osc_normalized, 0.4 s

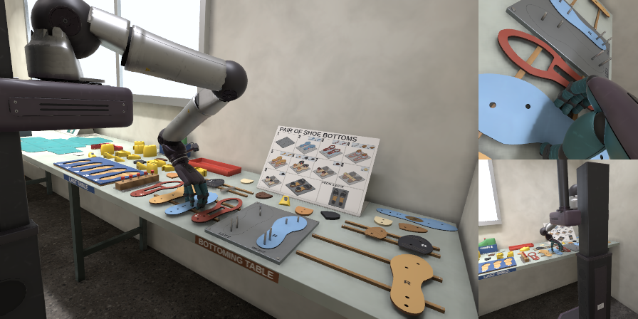R 431 26 17, -1 -1 -100, 6 -100 1, 51, tips 15 13 125, 21 81 126, 4 78 125, -13 88 121, -28 76 109. Base. Camera -170 -615 378, 77 59 -23, 62 -78 7

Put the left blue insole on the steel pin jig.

[0.006, -0.033, 0.286, 0.000, 0.000, 0.000, 0.42, 0.003, 0.014, -0.004, 0.000, 0.000, 0.000, 0.000, 0.000, 0.000, 0.000, 0.000, 0.000, 0.000, -0.009, 0.000, 0.000, 0.000, 0.000]
